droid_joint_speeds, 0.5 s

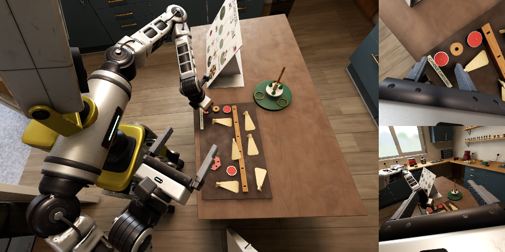R joints 38 32 -15 144 -102 60 -2, 332 -22 412, 32 94 -7, 94 -31 14, 110. L joints 72 71 -101 139 -128 86 129, 297 283 65, 16 21 -96, 82 -57 0, 62. Torso joints 476. Base. Camera 412 -161 793, -21 41 -89, 97 19 -14

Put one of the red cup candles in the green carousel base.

[0.00, 0.00, 0.00, 0.00, 0.00, 0.00, 0.00, 0.00, -0.08, 0.00, -0.03, -0.07, -0.09, -0.10, -0.01, 0.49, 0.000, 0.000, 0.000, 0.000]
